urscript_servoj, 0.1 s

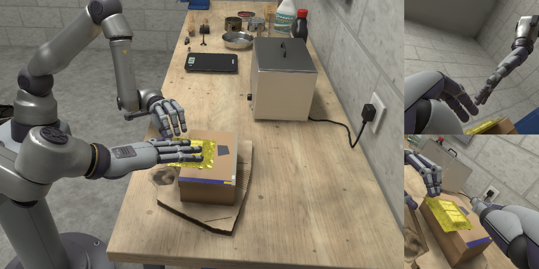R joints -1 39 82 -134 -36 90, 656 -68 1008, 16 27 -95, 57 76 31, 34, tips 61 114 82, 34 160 104, 6 171 110, -22 160 106. L joints 3 39 126 -47 -80 -5, 607 104 993, 69 -60 -40, -29 28 -92, 46, tips 16 -20 137, 25 -83 138, 5 -83 138, -15 -83 133. Camera 975 -512 1536, -33 73 -60, 91 42 0
servoj([-0.0202, 0.6883, 1.4235, -2.3325, -0.6327, 1.5656]) # right
rq_move(172) # right
set_thumb([0.061, 0.114, 0.082]) # right
set_index([0.034, 0.160, 0.104]) # right
set_middle([0.006, 0.171, 0.110]) # right
set_ring([-0.022, 0.160, 0.106]) # right
servoj([0.0574, 0.6832, 2.1980, -0.8267, -1.3886, -0.0877]) # left
rq_move(144) # left
set_thumb([0.016, -0.020, 0.137]) # left
set_index([0.025, -0.083, 0.138]) # left
set_middle([0.005, -0.083, 0.138]) # left
set_ring([-0.015, -0.083, 0.133]) # left

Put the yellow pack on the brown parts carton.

servoj([-0.0982, 0.6558, 1.5786, -2.1924, -0.5102, 1.4479]) # right
rq_move(171) # right
set_thumb([0.061, 0.114, 0.081]) # right
set_index([0.034, 0.160, 0.105]) # right
set_middle([0.005, 0.171, 0.110]) # right
set_ring([-0.022, 0.159, 0.106]) # right
servoj([0.1581, 0.5960, 2.3003, -0.9286, -1.4162, -0.0812]) # left
rq_move(132) # left
set_thumb([0.016, -0.018, 0.137]) # left
set_index([0.025, -0.084, 0.138]) # left
set_middle([0.005, -0.085, 0.138]) # left
set_ring([-0.015, -0.085, 0.133]) # left
